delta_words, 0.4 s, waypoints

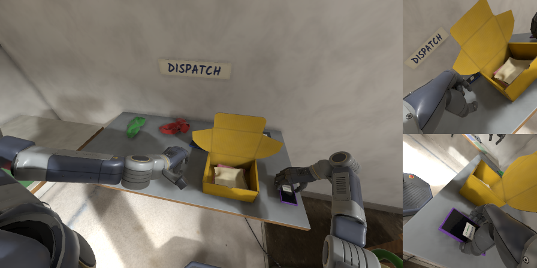R 393 631 322, 0 100 0, -97 0 25, 62, tips 14 9 124, 21 86 125, 4 87 125, -12 87 122, -28 83 109. L -71 480 337, 11 97 21, -43 24 -87, 15, tips 15 -25 124, 16 -69 125, 6 -43 74, -10 -40 66, -21 -39 60. Base. Head 10 42. Camera 682, 0 67 74, 100 0 0

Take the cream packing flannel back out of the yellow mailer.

R left 26 up 68 near 5 cw 18 close 15t500528496i500484499m500492499r500497500l500500500 L right 0 close 1t500500500i499500500m500500500r500500500l500500500 B500500500
